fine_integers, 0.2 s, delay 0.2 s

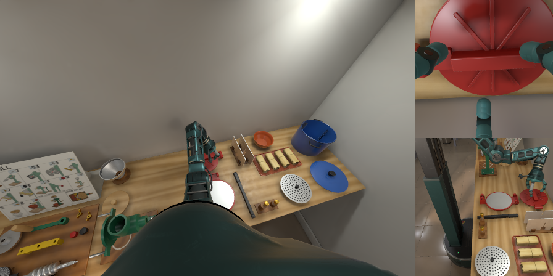R 539 -109 85, 7 0 -100, 52 86 4, 84, tips 0 -50 152, 43 25 153, -44 25 153. Base. Camera 104 -16 823, 60 -13 -79, -22 -98 0
53856,-10906,8529,8244,29581,361,8374,0,-5000,15239,4343,2508,15278,-4362,2518,15279,0,0,0

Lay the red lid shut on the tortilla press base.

54054,-10191,8265,7605,30546,48,8412,0,-4921,15265,4369,2534,15281,-4386,2544,15281,-9,0,-5
